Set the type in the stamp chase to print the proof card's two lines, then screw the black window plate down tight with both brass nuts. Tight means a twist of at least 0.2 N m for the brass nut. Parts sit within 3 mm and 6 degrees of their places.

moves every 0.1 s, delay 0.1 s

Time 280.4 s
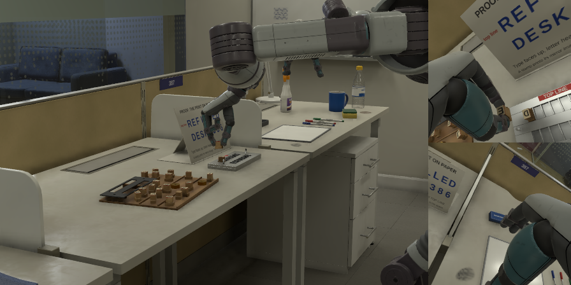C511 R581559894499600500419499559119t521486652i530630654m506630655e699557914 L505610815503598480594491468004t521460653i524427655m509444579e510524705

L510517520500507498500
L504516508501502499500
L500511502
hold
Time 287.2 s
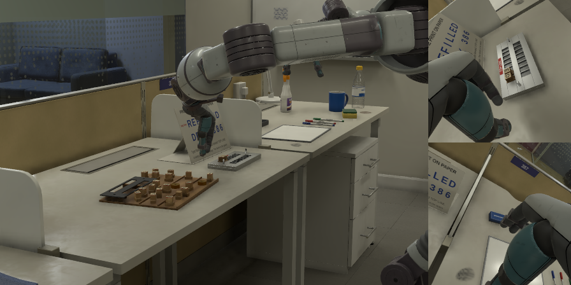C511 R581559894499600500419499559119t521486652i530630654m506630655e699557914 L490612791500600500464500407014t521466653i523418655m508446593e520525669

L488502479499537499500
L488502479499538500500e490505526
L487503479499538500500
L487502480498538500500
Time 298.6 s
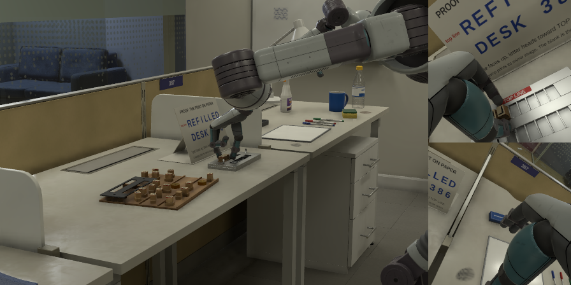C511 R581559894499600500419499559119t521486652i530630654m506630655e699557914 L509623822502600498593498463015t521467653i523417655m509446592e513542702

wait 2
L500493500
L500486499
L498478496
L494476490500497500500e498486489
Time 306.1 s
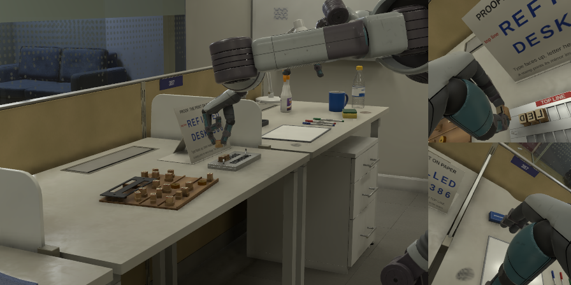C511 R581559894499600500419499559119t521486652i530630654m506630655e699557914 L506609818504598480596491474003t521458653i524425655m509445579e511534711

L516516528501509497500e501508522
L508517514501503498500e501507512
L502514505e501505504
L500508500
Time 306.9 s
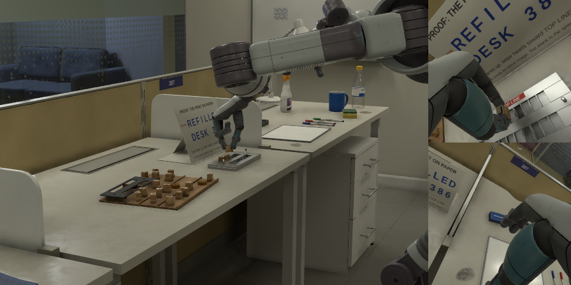C511 R581559894499600500419499559119t521486652i530630654m506630655e699557914 L511616828505598480592488462003t521458653i524425655m509445579e511537717

L499502498503499504500
L500503498503498504500
L501504499502499503500
L500506500
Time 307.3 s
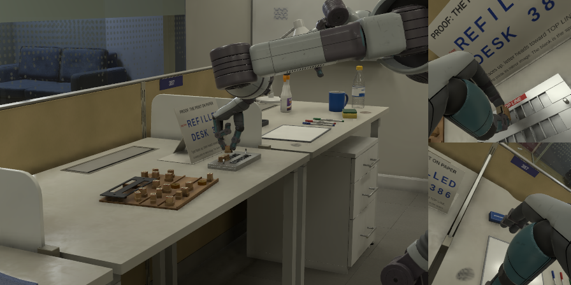C511 R581559894499600500419499559119t521486652i530630654m506630655e699557914 L511617828500599483593494464003t521458653i524425655m509445579e512538716

L500507499
L500507499
L500507499
L500506499
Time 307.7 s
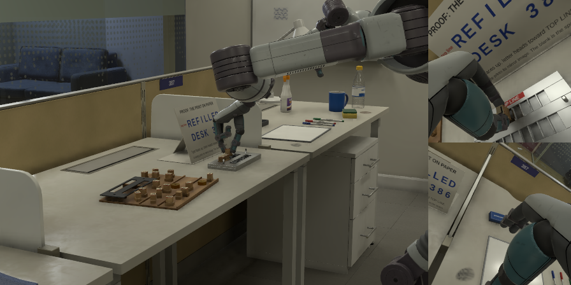C511 R581559894499600500419499559119t521486652i530630654m506630655e699557914 L511620827500599483593494463003t521458653i524425655m509445579e512540715

L500505500
L500504501
L499502503
L499501502503500500500
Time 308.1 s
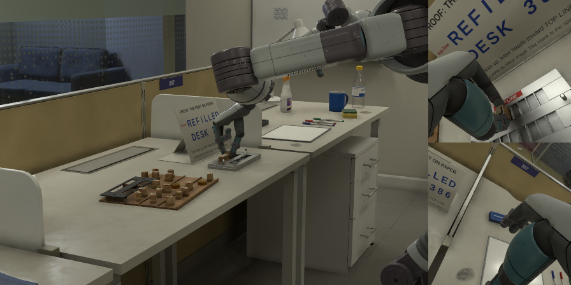C511 R581559894499600500419499559119t521486652i530630654m506630655e699557914 L511622828500599483593494463003t521458653i524425655m509445579e512541716

L500501499508500501500
L500503495511500501500
L500504494511500501500e502504476
L500504496509500500500
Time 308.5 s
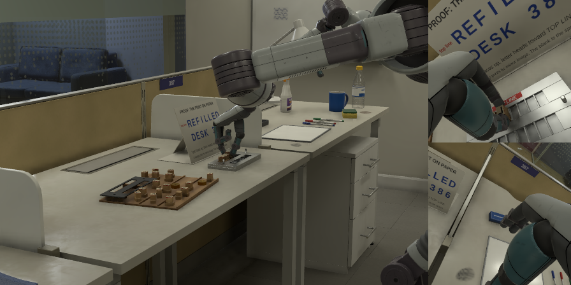C511 R581559894499600500419499559119t521486652i530630654m506630655e699557914 L511623827499600495593500463003t521458653i524426655m509445579e513543709

L500503497506500499500
L500502499
hold
Lt502488497m500499500
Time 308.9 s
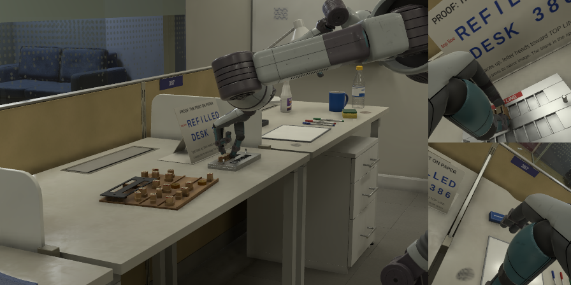C511 R581559894499600500419499559119t521486652i530630654m506630655e699557914 L511623827500600501593501463003t521458653i524426655m509445579e513543705

hold
hold
Lt501494498i501507498
Lt500500499i500499500m500501500
Lt500501500
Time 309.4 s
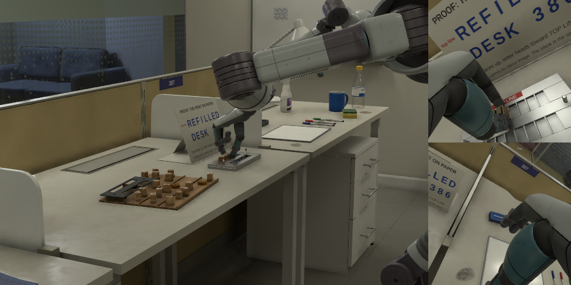C511 R581559894499600500419499559119t521486652i530630654m506630655e699557914 L511623827500600501593501463004t521459653i524426655m509444579e513543705

Li500499500
Lt500501500
Li500499500
Lt500505500i499495500m500500501
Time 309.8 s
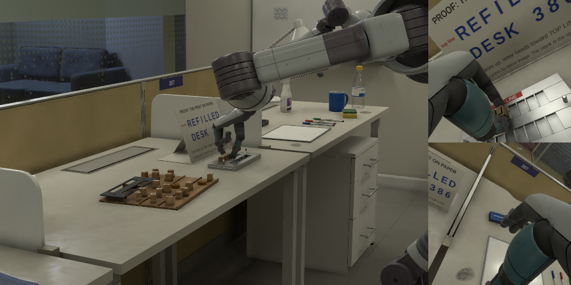C511 R581559894499600500419499559119t521486652i530630654m506630655e699557914 L511623827500600501593501463006t521461653i524424655m509445579e513543705

Lt501506500i499493500m500503504
Lt500504500i499495500m500501508
Lm500500506
Lm500499506
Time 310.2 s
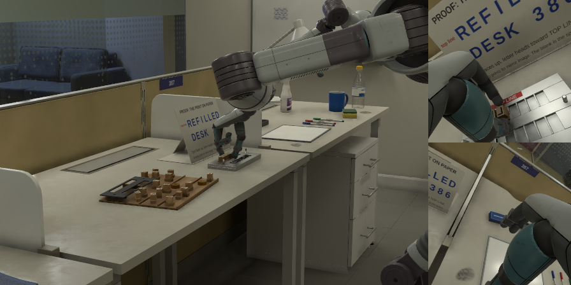C511 R581559894499600500419499559119t521486652i530630654m506630655e699557914 L511623827500600501593501463013t521466653i523418655m509447584e513543705

hold
hold
Lm499500503
hold
Lm500500503
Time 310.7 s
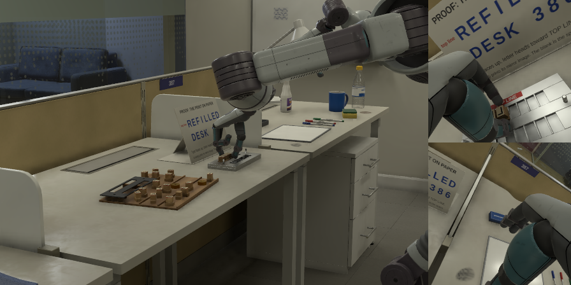C511 R581559894499600500419499559119t521486652i530630654m506630655e699557914 L511623827500600501593501463014t521466653i523417655m508446591e513543705

Lm500499503
L500499500
L500494500
L500487499
L499479496
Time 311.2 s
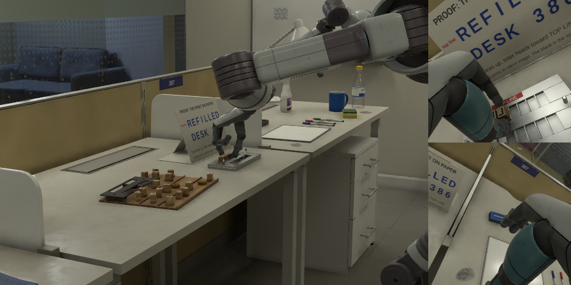C511 R581559894499600500419499559119t521486652i530630654m506630655e699557914 L511621827500600501593501463014t521466653i523417655m508445593e513543705

L497476490500503500500e498484484
L494479477500512500500e501480463
L490486462500521500500e507479441
L486492449500530500500e515478424
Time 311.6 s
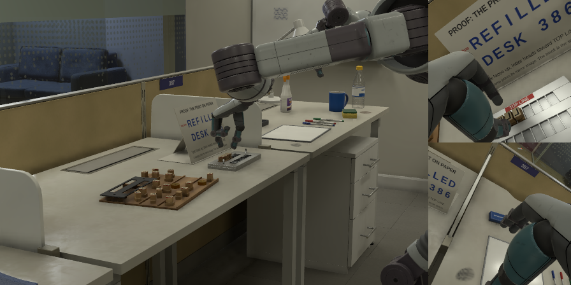C511 R581559894499600500419499559119t521486652i530630654m506630655e699557914 L509613818499600500586501450014t521466653i523417655m508445593e514536691

L484496443499535499500e520474420
L485499445499535499500e523476428
L487500451500532499500e522475443
L488500457501529499500e520477456
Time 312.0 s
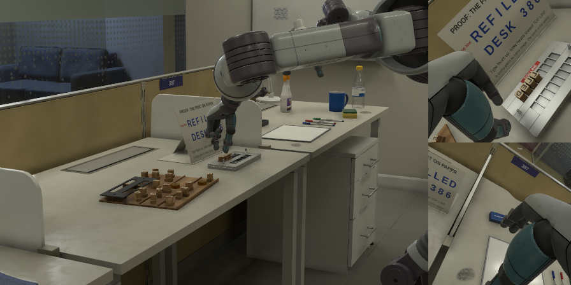C511 R581559894499600500419499559119t521486652i530630654m506630655e699557914 L504612797499600499554500416014t521466653i523417655m508445593e522526664

L489500461500525499500
L489500463500523499500
L490501465500522499500
L489502466500522499500
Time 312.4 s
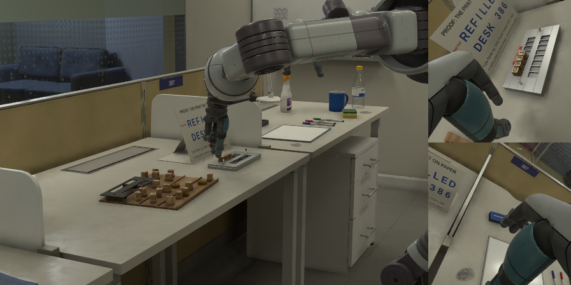C511 R581559894499600500419499559119t521486652i530630654m506630655e700557914 L500612782499600500523500403014t521466653i523417655m508445593e529521651

L490503466499522499500
L491503466499522499500
L491506466500521499500
L491510467500519499500
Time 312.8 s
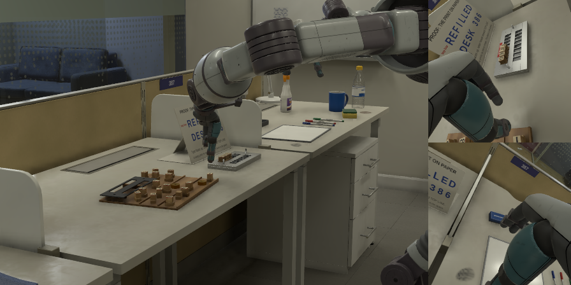C511 R581559894499600500419499559119t521486652i530630654m506630655e699557914 L496613768499600500493500400014t521466653i523417655m508445593e533521645

L492513473500513499500
L495513484499506499500
L498510494499502499500
L500505499
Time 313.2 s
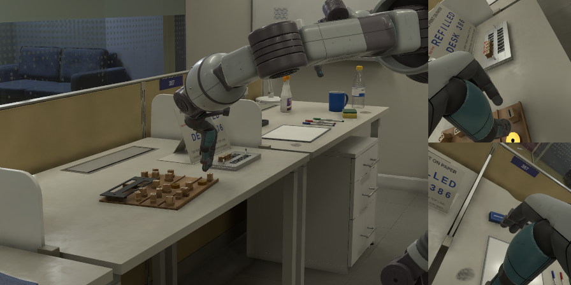C511 R581559894499600500419499559119t521486652i530630654m506630655e699557914 L494618761500600501481501402014t521466653i523417655m508445593e535522643

hold
hold
hold
L503503501
L505506502
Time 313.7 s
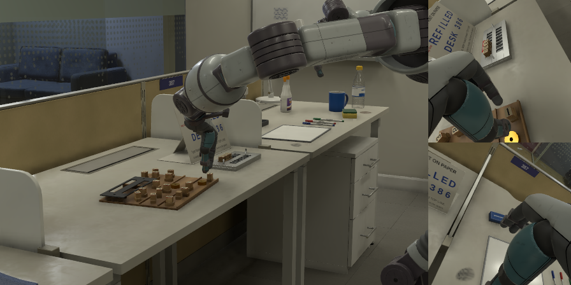C511 R581559894499600500419499559119t521486652i530630654m506630655e699557914 L494618761500600500481500402014t521466653i523417655m508445593e534522644

L505510502
L502512501500500501500
L500512500
L500509500
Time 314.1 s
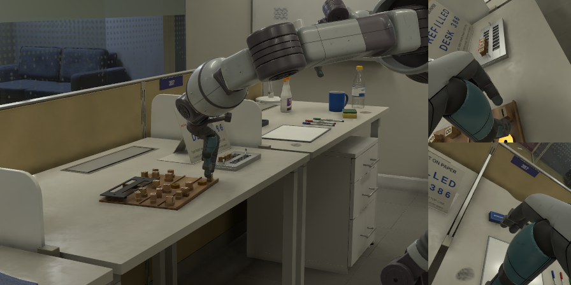C511 R581559894499600500419499559119t521486652i530630654m506630655e699557914 L496623761500600500481500402014t521466653i523417655m508445593e534524645

hold
L500502500
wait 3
Lt500498501i500504500
Lt501496501i501505500
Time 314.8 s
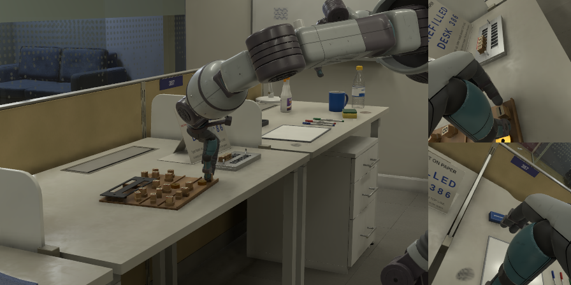C511 R581559894499600500419499559119t521486652i530630654m506630655e699557914 L496624761500600500481500402014t521466653i523418655m508445593e534524645

Li501506500
Lt500494500i501506500
Lt500494500i501505500
Lt500494500i501505500
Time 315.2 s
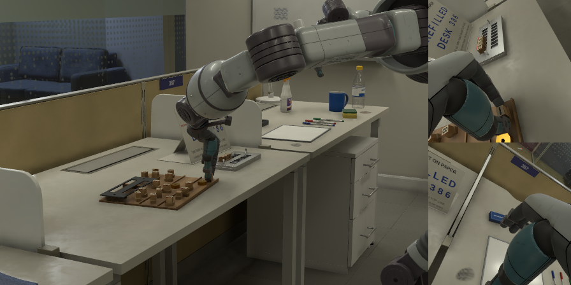C511 R581559894499600500419499559119t521486652i530630654m506630655e699557914 L496624761500600500481500402006t522461654i524424655m508445593e534524645

Lt500497499i500504499m500500499
L500500500t501492497i501509497m500500497
Lt501487495i502514495m500501496
Lt501485495m500500496
